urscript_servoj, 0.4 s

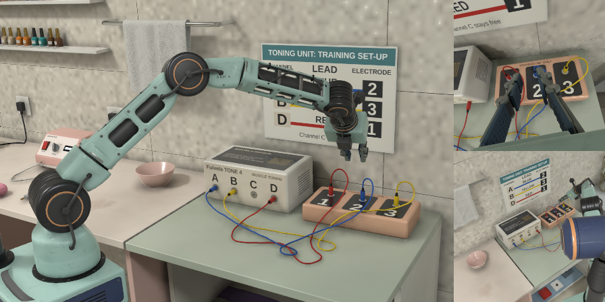R joints 15 48 -18 64 63 52 -81, 784 -171 219, 65 30 -70, 42 -91 1, 28. Torso joints 274. Camera -418 -1038 728, 62 72 -31, 74 -67 -6
servoj([0.2541, 0.8433, -0.3124, 1.1095, 1.0912, 0.9128, -1.4215])
rq_move(202)
set_torso([0.274])

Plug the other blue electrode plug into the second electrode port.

servoj([0.2508, 0.7525, -0.3304, 1.1361, 1.0423, 0.9696, -1.3697])
